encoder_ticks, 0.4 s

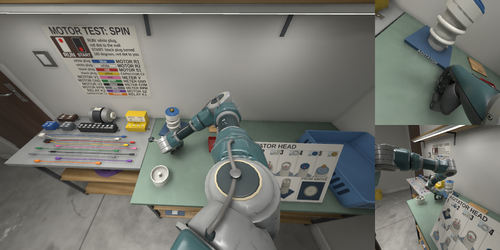R joints 66 65 -110 101 35 -76 136, 434 -405 -3, 0 -1 -100, 26 -97 1, 16, tips 17 26 106, 17 69 107, 6 44 74, -10 40 66, -21 39 60. Torso joints 769. Base. Head -55 45. Camera 99 -72 693, 40 -58 -71, -82 -57 0
2795,2787,798,3193,2448,1187,3591,16,17,26,106,17,69,107,6,44,74,-10,40,66,-21,39,60,769,0,0,2048,1422,2561

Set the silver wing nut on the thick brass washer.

2789,2782,798,3184,2446,1193,3593,11,18,30,107,17,65,108,6,44,74,-10,40,67,-21,39,59,769,0,0,2048,1423,2561
